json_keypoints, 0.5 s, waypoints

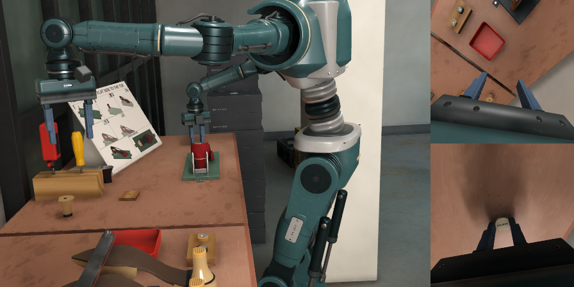R 558 -278 16, 0 0 -100, -67 -74 0, 31. L 339 687 279, 1 0 -100, 60 80 1, 65. Base. Camera -373 1472 503, 42 -87 -25, -90 -42 -5
{"right": {"points": [557.1, -278.0, 135.9, 574.7, -259.6, 15.9, 540.6, -297.1, 15.9]}, "left": {"points": [337.6, 687.3, 399.4, 364.8, 721.1, 279.7, 313.7, 653.4, 279.0]}, "base": [0.0, 0.0, 0.000]}

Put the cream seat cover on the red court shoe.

{"right": {"points": [552.9, -271.2, 163.4, 568.8, -254.1, 43.5, 538.9, -288.4, 43.3]}, "left": {"points": [337.3, 687.4, 399.5, 364.6, 721.2, 279.9, 313.5, 653.5, 279.2]}}
